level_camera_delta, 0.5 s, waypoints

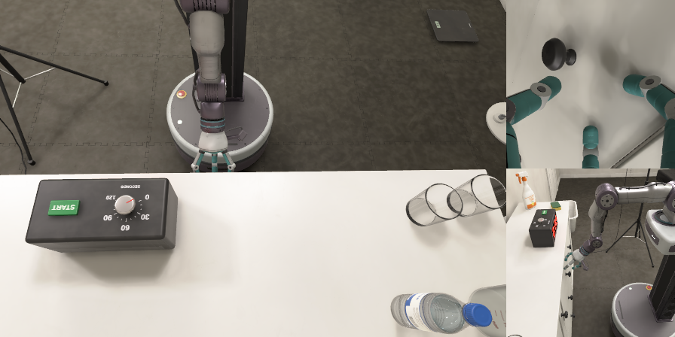R -51 752 302, 2 75 -67, 3 -67 -75, 59, tips 0 -34 123, 32 18 123, -32 18 123. Camera 908, 6 92 40, 100 -7 0

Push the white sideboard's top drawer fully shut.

R500498487500500500504t500500500i503501501m498501501
